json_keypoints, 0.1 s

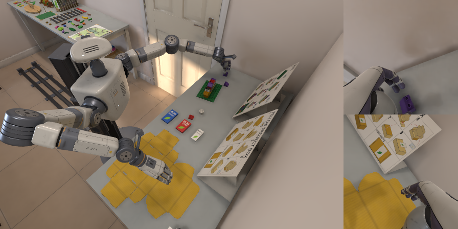R 463 -377 131, 0 0 -100, 100 0 0, 96, tips 15 -12 123, 21 106 124, 4 106 125, -13 107 122, -28 104 102. L 739 547 43, 23 -7 -97, -31 -95 0, 46, tips 15 -16 124, 24 -77 125, 6 -77 125, -10 -40 66, -21 -39 60. Base. Camera 614 -660 930, -16 61 -78, 97 24 -2
{"right": {"points": [462.7, -376.8, 250.5, 404.6, -376.7, 130.6, 520.6, -376.5, 130.5], "thumb": [15.0, -12.0, 123.1], "index": [21.1, 105.6, 124.2], "middle": [4.0, 106.3, 125.3], "ring": [-12.5, 106.7, 121.6], "little": [-28.1, 104.4, 102.2]}, "left": {"points": [711.6, 555.7, 159.4, 729.3, 515.3, 43.0, 749.6, 578.3, 43.0], "thumb": [15.3, -15.9, 124.4], "index": [23.8, -77.1, 125.2], "middle": [5.9, -77.1, 125.2], "ring": [-9.7, -40.1, 66.2], "little": [-20.7, -38.9, 59.6]}, "base": [0.0, 0.0, 0.000]}

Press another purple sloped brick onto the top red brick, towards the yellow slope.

{"right": {"points": [462.9, -377.0, 250.3, 404.8, -376.8, 130.4, 520.8, -376.7, 130.2]}, "left": {"points": [711.3, 555.0, 159.2, 729.0, 514.6, 42.7, 749.3, 577.7, 42.8], "thumb": [15.3, -15.4, 124.2], "index": [23.8, -77.2, 125.1], "middle": [5.9, -77.4, 125.6], "ring": [-9.8, -40.9, 65.8], "little": [-21.3, -38.9, 59.6]}}
